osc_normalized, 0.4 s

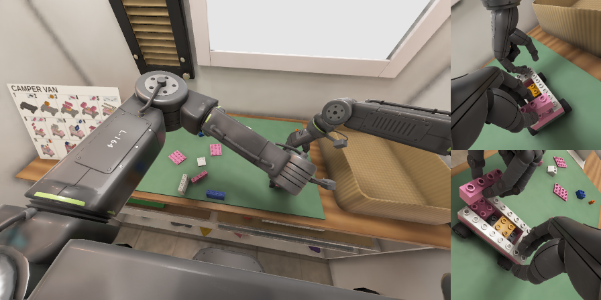R 492 -199 93, 0 -26 -96, 3 96 -26, 20, tips 13 23 104, 20 55 105, 6 56 105, -8 34 56, -18 33 50. L 388 -153 109, -2 -20 -98, -100 8 0, 11, tips 13 -27 104, 21 -50 106, 4 -50 106, -9 -35 47, -18 -35 43. Base. Head 8 51. Camera 129 8 538, 62 9 -78, 15 -99 0

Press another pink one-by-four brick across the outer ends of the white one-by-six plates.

[0.000, 0.000, 0.000, 0.000, 0.000, 0.000, 0.50, 0.000, 0.000, 0.000, 0.000, 0.000, 0.000, 0.000, 0.000, 0.000, 0.000, 0.000, 0.000, 0.000, 0.000, 0.000, -0.002, -0.026, -0.036, 0.001, -0.001, 0.037, 1.00, 0.000, 0.000, 0.000, 0.000, 0.000, 0.000, 0.000, 0.000, 0.000, 0.000, 0.000, 0.000, 0.000, 0.000, 0.000, 0.000, 0.000, 0.000, 0.000, 0.000]
